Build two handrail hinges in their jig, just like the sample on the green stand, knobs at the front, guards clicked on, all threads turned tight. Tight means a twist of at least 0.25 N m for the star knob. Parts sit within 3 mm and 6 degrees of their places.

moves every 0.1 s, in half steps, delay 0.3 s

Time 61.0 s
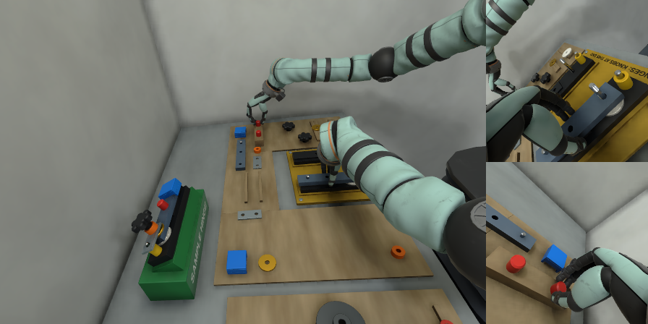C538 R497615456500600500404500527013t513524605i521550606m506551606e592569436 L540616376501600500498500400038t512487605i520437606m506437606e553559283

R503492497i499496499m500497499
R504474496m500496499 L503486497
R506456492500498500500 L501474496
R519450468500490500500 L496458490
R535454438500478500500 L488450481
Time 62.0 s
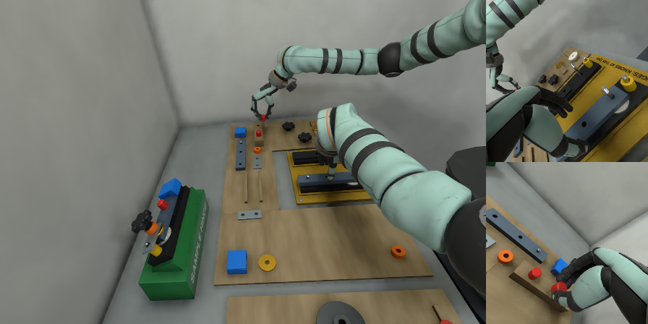C538 R504605444499600501401499512011t513526604i520549605m505550605e600568441 L536608372501600500498500400046t513491605i520432606m506432606e549555278

R563492384499458499500e526510498 L420520397500500503500
R563492384499456499500e517508497 L419518395500498506500
R564492385499456499500e510508496 L421518398
R563494387499456499500e502510493 L430518407499500504500
R562494388499458499500e492510491 L441514421
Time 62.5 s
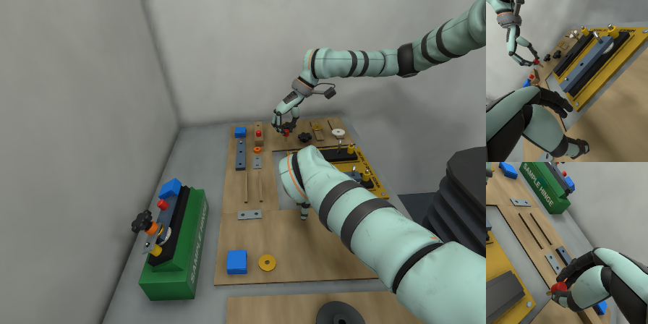C538 R519603414499600501404500474011t513526604i520549605m505550605e611570442 L515613346499600500498500400046t513491605i520432606m506432606e548557260

R554494401499462499500e486512488 L460516447
R545496417499468499500 L478518471
R531508443499478499500 L493508487
R518518466499488499500
R509512483t499510497 L501498499
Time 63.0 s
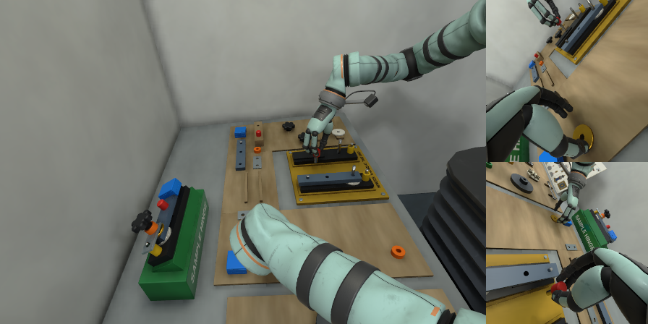C538 R535602384499600501421500439011t513526604i520549605m505550605e612573440 L497619324496600500498500400046t513491605i520432606m506432606e550559254

hold
L503496500501500501500
hold
hold
hold
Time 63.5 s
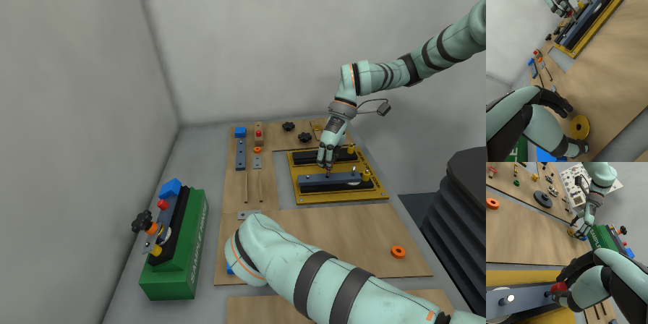C538 R540605375500600501428500431011t513526604i520549605m505550605e611575438 L496620322496600500498500400046t513491605i520432606m506432606e550559255

hold
R503498500
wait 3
Li500499500m500500499
Lt500504501i498494501m499509496
Lt500512500i496486500m499523484
Lt500517499i494483499m499528469
Lt500516498i494486498m500521466
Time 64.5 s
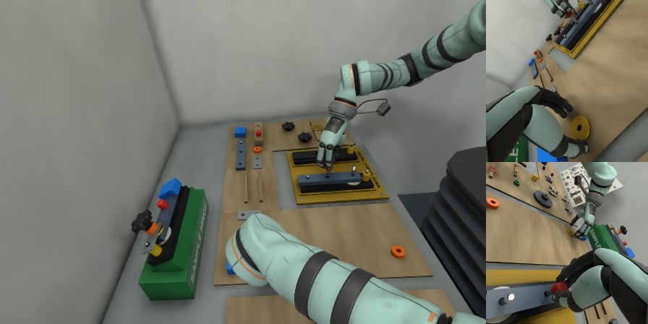C538 R540605376500600501428500431011t512526604i520549605m505550605e611575438 L496620323495600500498500400046t513491605i520431606m506432605e550559254

Li498492498m500508476
Lt500504499i498498499m501503490
Lm501501494
hold
R501498499499500499500
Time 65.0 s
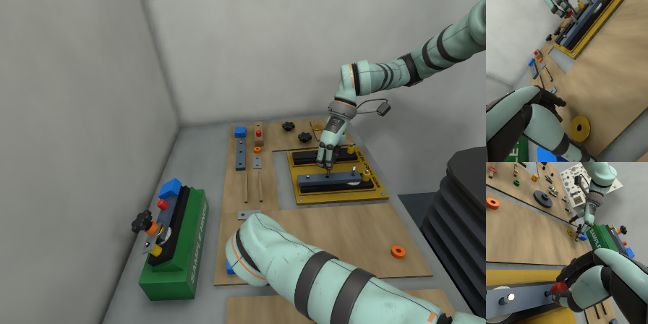C538 R540605376500600501428500431011t512526604i520549605m505550605e611575438 L496620323495600500498500400059t513509604i514412604m505463568e550559254

R499498499496500499500 Lm500500499
R499500499496500499500m500494497
R501502499
R501502499
R499504499
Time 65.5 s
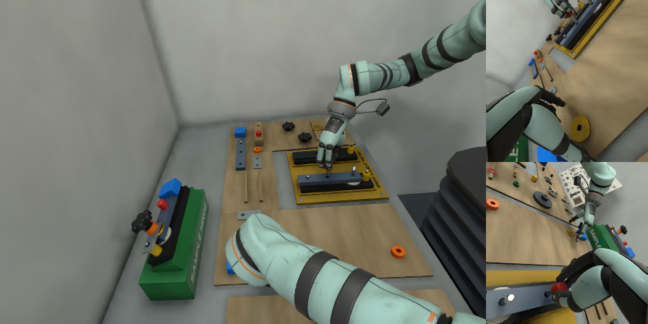C538 R539605376501600499428500431011t512526604i520549605m505550605e611575438 L496620323495600500498500400060t513511603i513411604m505463563e550559254

R497506497
R500504497
R504502499
hold
hold
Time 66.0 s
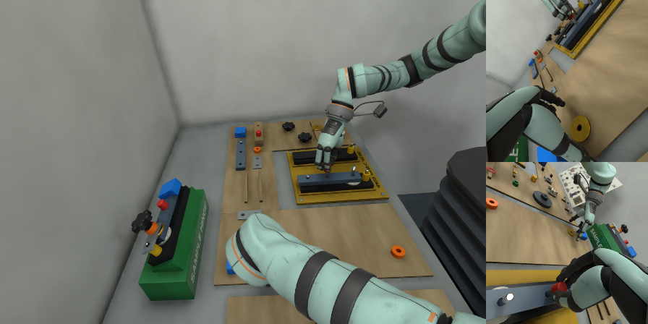C538 R539607376501600498428500431011t512526604i520549605m505550605e611576437 L496620323495600500498500400060t513510603i513411604m505463562e550559254

hold
R501510499
R501524499
R501520499
R501510499
